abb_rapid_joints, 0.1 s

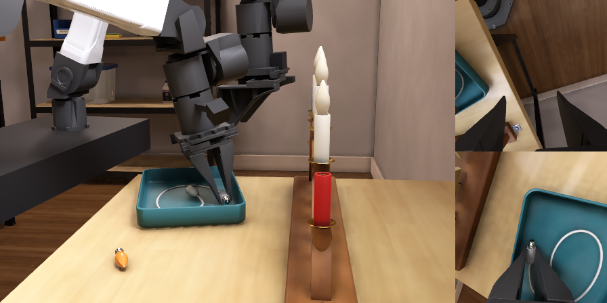R joints 53 65 43 61 99 -68, 435 94 18, 24 6 -97, -83 -50 -23, 13. L joints 1 22 98 57 91 -2, 392 299 87, 6 2 -100, 5 100 2, 75. Camera 675 -632 257, -30 93 -23, 95 30 -1
T_ROB_R: MoveAbsJ [53.4,64.9,43.1,60.9,98.7,-67.9], vmax, fine, tool0;
T_ROB_R: g_MoveTo 12.9;
T_ROB_L: MoveAbsJ [1.1,22.4,97.7,56.6,91.2,-2.0], vmax, fine, tool0;
T_ROB_L: g_MoveTo 75.0;

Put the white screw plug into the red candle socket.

T_ROB_R: MoveAbsJ [53.4,64.8,43.3,60.8,98.8,-67.9], vmax, fine, tool0;
T_ROB_R: g_MoveTo 9.3;
